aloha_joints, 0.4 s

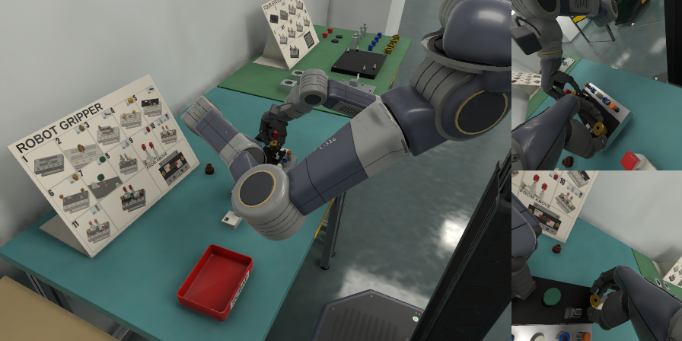R joints -21 14 -10 98 -26 -89 49, 473 -81 101, -1 0 -100, 92 -39 -1, 22, tips 13 28 124, 24 65 125, 6 63 125, -9 41 57, -22 41 51. L joints 33 59 -81 69 94 -78 -80, 475 81 100, 0 0 -100, 32 95 0, 21, tips 16 -29 124, 25 -65 125, 6 -65 125, -10 -41 57, -22 -41 51. Torso joints 673. Base. Camera 125 748 701, 35 -71 -62, -90 -44 1
[0.574, 1.032, -1.412, 1.197, 1.645, -1.359, -1.389, 0.22, 0.016, -0.029, 0.124, 0.025, -0.065, 0.125, 0.006, -0.065, 0.125, -0.010, -0.041, 0.057, -0.022, -0.041, 0.051, -0.372, 0.247, -0.167, 1.715, -0.462, -1.550, 0.853, 0.23, 0.013, 0.028, 0.124, 0.024, 0.065, 0.125, 0.006, 0.063, 0.125, -0.009, 0.041, 0.057, -0.022, 0.041, 0.051, 0.673, 0.000, 0.000, 0.000]

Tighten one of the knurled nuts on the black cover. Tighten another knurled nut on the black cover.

[0.839, 0.897, -1.546, 1.590, 1.147, -1.010, -0.434, 0.24, 0.016, -0.028, 0.124, 0.024, -0.065, 0.125, 0.006, -0.066, 0.125, -0.009, -0.041, 0.057, -0.021, -0.041, 0.052, -0.009, 0.184, -0.254, 1.787, 0.134, -1.327, -0.125, 0.23, 0.014, 0.029, 0.124, 0.024, 0.065, 0.125, 0.006, 0.064, 0.124, -0.010, 0.041, 0.056, -0.021, 0.041, 0.051, 0.674, 0.000, 0.000, 0.000]
